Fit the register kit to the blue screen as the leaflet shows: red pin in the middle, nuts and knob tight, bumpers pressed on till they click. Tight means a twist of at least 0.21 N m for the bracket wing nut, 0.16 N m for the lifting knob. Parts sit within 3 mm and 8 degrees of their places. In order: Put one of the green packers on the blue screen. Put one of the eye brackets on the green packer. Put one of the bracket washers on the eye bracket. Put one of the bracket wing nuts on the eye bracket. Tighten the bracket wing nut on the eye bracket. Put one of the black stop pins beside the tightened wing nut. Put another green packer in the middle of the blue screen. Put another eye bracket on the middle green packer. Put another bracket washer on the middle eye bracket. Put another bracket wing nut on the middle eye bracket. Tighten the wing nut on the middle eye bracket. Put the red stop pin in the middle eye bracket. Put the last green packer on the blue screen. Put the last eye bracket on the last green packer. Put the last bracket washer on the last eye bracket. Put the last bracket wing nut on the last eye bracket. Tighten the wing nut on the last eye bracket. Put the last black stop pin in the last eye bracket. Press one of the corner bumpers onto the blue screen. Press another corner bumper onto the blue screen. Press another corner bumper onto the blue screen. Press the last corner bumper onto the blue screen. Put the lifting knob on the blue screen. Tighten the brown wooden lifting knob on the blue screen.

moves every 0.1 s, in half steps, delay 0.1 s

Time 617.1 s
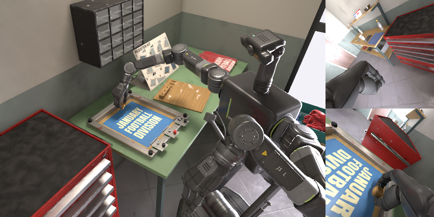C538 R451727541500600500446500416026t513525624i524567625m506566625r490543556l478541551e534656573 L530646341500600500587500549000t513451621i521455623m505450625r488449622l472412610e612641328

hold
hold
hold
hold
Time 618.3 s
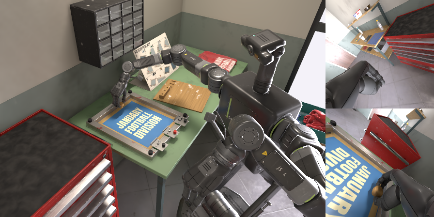C538 R448727544500600500447500415026t514525624i524567625m506566625r490543556l478541551e532657572 L530646341500600500587500549000t513451621i521455623m505450625r488449622l472412610e612641328

R461498525
R463498523
R467498522
R470500519
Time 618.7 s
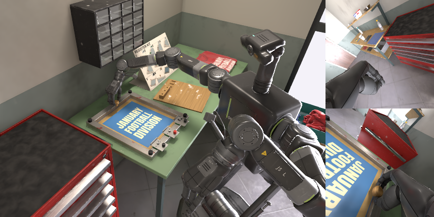C538 R440727548500600500447500415026t514525624i524567625m506566625r490543556l478541551e525659566 L530646341500600500587500549000t513451621i521455623m505450625r488449622l472412610e612641328

R474500517
R477500516
R481500513
R486500509
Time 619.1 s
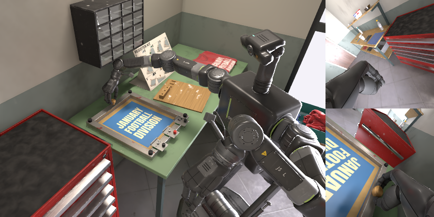C538 R435728552500600500447500415026t514525624i524567625m506566625r490543556l478541551e518661560 L530646341500600500587500549000t513451621i521455623m505450625r488449622l472412610e612641328

R491500506
R495500503
R500500502
R502502500
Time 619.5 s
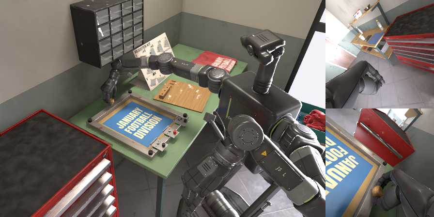C538 R433729553500600500447500415026t514525624i524567625m506566625r490543556l478541551e515663556 L530646341500600500587500549000t513451621i521455623m505450625r488449622l472412610e612641328

hold
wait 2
R502498498
R502502498
R502504498
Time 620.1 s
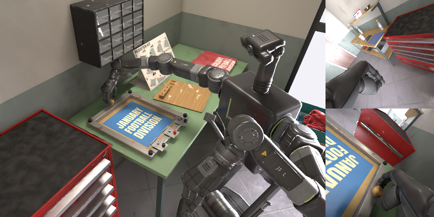C538 R433729553500600500447500415026t514525624i524567625m506566625r490543556l478541551e514664556 L530646341500600500587500549000t513451621i521455623m505450625r488449622l472412610e612641328

R502504498
R502502498
hold
hold
